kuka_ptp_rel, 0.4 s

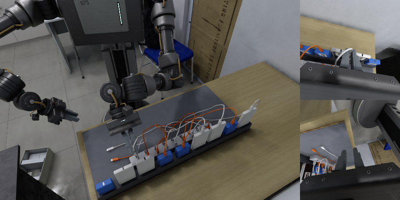R joints 85 42 -107 105 -48 18 43, 451 -163 878, -21 53 -82, -93 -37 0, 20. L joints 48 6 -41 90 -45 -100 -79, 677 115 959, 71 28 -64, 37 -93 0, 7. Torso joints 746. Base. Camera 975 181 1529, -68 0 -74, 5 100 -5

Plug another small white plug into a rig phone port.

R: PTP_REL {A1 -0.02, A2 -0.07, A3 -0.01, A4 -0.15, A5 -0.01, A6 0.08, A7 -0.05}
L: PTP_REL {A1 1.10, A2 0.61, A3 -0.89, A4 -1.74, A5 0.14, A6 1.80, A7 0.59}
L: GRIP(0.0)
